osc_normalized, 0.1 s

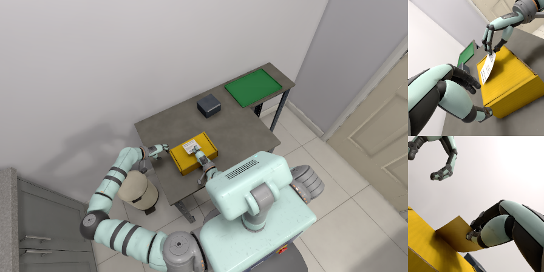R 488 5 927, 85 1 -53, 53 5 85, 0, tips 13 36 104, 18 44 105, 4 44 105. L 533 159 955, 5 -20 -98, -22 95 -21, 37, tips 13 -14 104, 18 -64 105, 3 -64 105. Base. Camera 6 135 1852, 49 -20 -85, -47 -88 -7

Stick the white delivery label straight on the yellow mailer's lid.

[-0.022, -0.001, -0.051, 0.000, 0.000, 0.000, 1.00, 0.000, 0.000, 0.000, 0.000, 0.000, 0.000, 0.000, 0.000, 0.000, 0.000, 0.000, 0.000, 0.000, 0.000, 0.000, 0.07, 0.000, 0.000, 0.000, 0.000, 0.000, 0.000, 0.000, 0.000, 0.000, 0.000, 0.000, 0.000]
